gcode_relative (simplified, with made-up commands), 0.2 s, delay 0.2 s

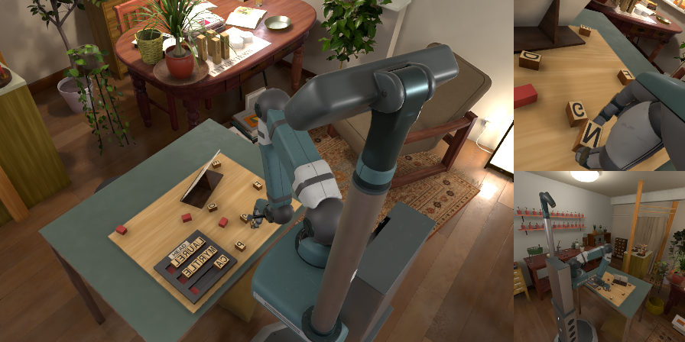R 392 -123 64, 22 20 -95, 69 -73 0, 19, tips 15 22 124, 15 69 126, 7 43 69. Base. Camera -179 559 1247, 45 -53 -72, -75 -66 3

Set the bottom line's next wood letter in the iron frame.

G91 G1 X-3.7 Y48.6 Z0.7 A0.1 B1.7 C8.6 S4.1
